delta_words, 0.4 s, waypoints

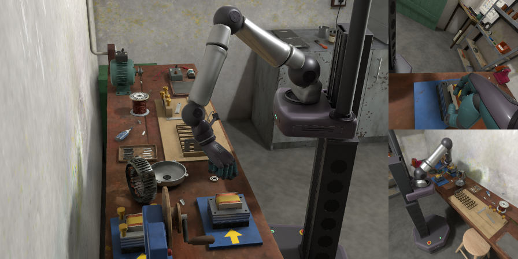R 104 866 1315, -3 100 1, 84 3 -55, 11, tips 17 27 105, 18 63 106, 6 43 73, -10 40 65, -21 39 58. Base. Camera 994, 1 46 89, 100 -2 0

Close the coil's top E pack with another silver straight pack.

R left 21 away 93 cw 35 tipleft 3 open 3t500499501i499504502m500500502r500500501l500500500 B500500500
